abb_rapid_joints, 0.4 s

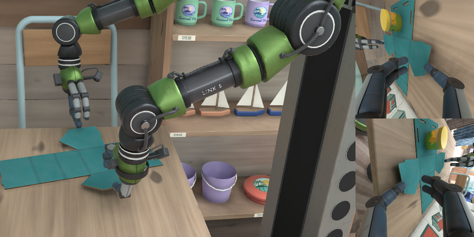R joints 19 15 51 8 -69 -113, 494 -244 806, 0 75 -67, 0 67 75, 32, tips 0 -27 146, 12 22 146, -12 22 146. L joints -9 12 56 9 -67 -84, 492 36 803, 0 -75 -67, 0 67 -75, 33, tips 0 28 146, 12 -22 147, -12 -22 146. Torso joints 788. Base. Camera 802 922 1384, -41 -81 -43, -90 42 8
T_ROB_R: MoveAbsJ [19.1,15.4,51.2,8.4,-69.3,-112.5], vmax, fine, tool0;
T_ROB_R: g_MoveTo 32.0;
T_ROB_R: Set_thumb [0.0,-27.0,146.4];
T_ROB_R: Set_index [11.5,22.1,146.5];
T_ROB_R: Set_middle [-11.5,22.1,146.5];
T_ROB_L: MoveAbsJ [-9.0,11.6,56.1,9.0,-66.6,-84.5], vmax, fine, tool0;
T_ROB_L: g_MoveTo 32.7;
T_ROB_L: Set_thumb [0.0,27.8,146.4];
T_ROB_L: Set_index [11.5,-22.2,146.7];
T_ROB_L: Set_middle [-11.5,-22.0,146.4];
Set_torso [787.8];
Set_base [0.0,0.0,0.0];

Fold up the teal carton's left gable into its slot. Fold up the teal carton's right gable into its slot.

T_ROB_R: MoveAbsJ [16.9,11.3,63.4,8.5,-77.2,-109.2], vmax, fine, tool0;
T_ROB_R: g_MoveTo 27.1;
T_ROB_R: Set_thumb [0.0,-22.4,145.2];
T_ROB_R: Set_index [11.5,22.1,146.2];
T_ROB_R: Set_middle [-11.5,22.1,146.2];
T_ROB_L: MoveAbsJ [-11.1,9.2,65.6,9.1,-73.1,-81.4], vmax, fine, tool0;
T_ROB_L: g_MoveTo 27.4;
T_ROB_L: Set_thumb [0.0,22.6,145.6];
T_ROB_L: Set_index [11.5,-22.5,146.8];
T_ROB_L: Set_middle [-11.5,-22.3,146.5];
Set_base [0.1,-0.1,0.0];
